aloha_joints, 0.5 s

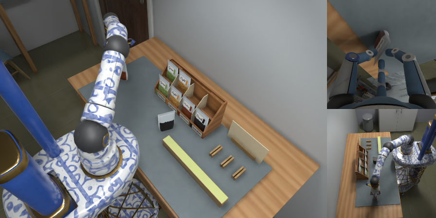R joints -32 66 40 55 -38 70 -140, 471 466 146, 0 1 -100, -90 -43 0, 23, tips 0 -19 146, 16 10 147, -17 10 146. Torso joints 565. Base. Camera -55 -486 1078, 41 45 -79, 74 -67 0
[-0.555, 1.147, 0.695, 0.952, -0.666, 1.226, -2.445, 0.16, 0.000, -0.019, 0.146, 0.016, 0.010, 0.147, -0.017, 0.010, 0.146, 0.565, 0.000, 0.000, 0.000]

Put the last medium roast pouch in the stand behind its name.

[-0.557, 1.161, 0.689, 0.953, -0.670, 1.209, -2.443, 0.05, 0.000, -0.011, 0.146, 0.008, 0.005, 0.146, -0.010, 0.006, 0.147, 0.565, 0.000, 0.000, 0.000]
